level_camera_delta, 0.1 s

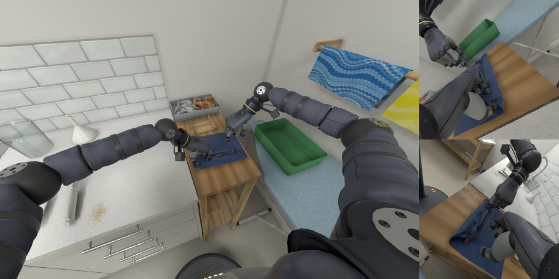R 110 463 455, 0 100 0, -93 0 -37, 23, tips 15 20 124, 15 74 125, 7 43 74, -10 40 66, -21 39 59. L -35 507 369, 0 100 -1, -94 0 -35, 12, tips 16 -30 122, 16 -71 124, 6 -43 73, -10 -40 65, -21 -39 58. Base. Head -20 46. Camera 1441, 0 72 70, 100 0 0

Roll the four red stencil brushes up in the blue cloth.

R500500500500500500501t500500500i499500500m500500500r500500500l500500500 L497500500500500500488t502478493i503524494m500500497r500500497l501499497 B500500500
